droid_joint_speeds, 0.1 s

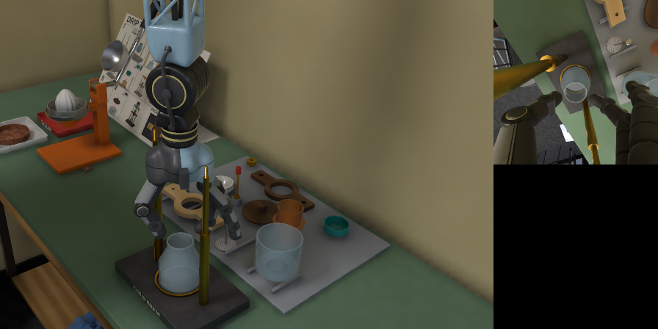R joints -1 54 -1 123 28 2 -28, 554 0 154, 0 0 -100, 100 -1 0, 49, tips 0 -37 176, 30 97 176, 0 35 178, -30 95 176. Torso joints 794. Base. Camera 448 -808 771, 23 83 -51, 97 -23 6

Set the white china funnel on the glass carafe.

[-0.22, -0.50, -0.26, 0.16, -0.05, 0.39, 0.10, 0.56, 0.000, -0.036, 0.000, 0.000, 0.051, -0.030, 0.000, 0.036, 0.000, 0.000, 0.072, -0.051, -0.001, 0.000, 0.000, 0.00]
